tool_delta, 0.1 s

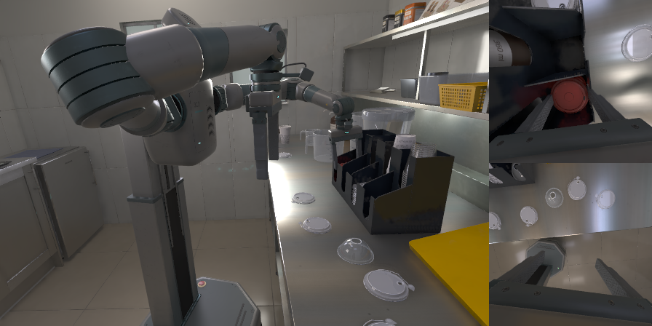R 46 191 594, 0 100 0, -28 0 -96, 128. L 436 385 1121, 13 99 0, -99 13 3, 89. Base. Camera 494, -2 30 95, 100 6 0

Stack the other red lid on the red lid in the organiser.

R500500500 L499505539500500500499 B500500500
